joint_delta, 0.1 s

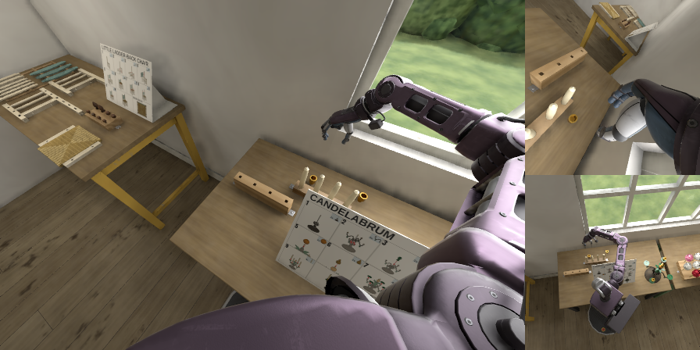R joints 82 67 -89 80 109 -58 -42, 521 -336 258, -6 -7 -100, 66 75 -9, 46, tips 12 10 104, 20 68 105, 5 69 105, -8 34 56, -18 32 50. Torso joints 788. Base. Camera 123 -17 698, 56 -11 -82, -19 -98 0

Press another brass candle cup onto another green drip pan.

R500502500503500501501501t500500500i500500500m500500500r500500500l499500499 B503502521
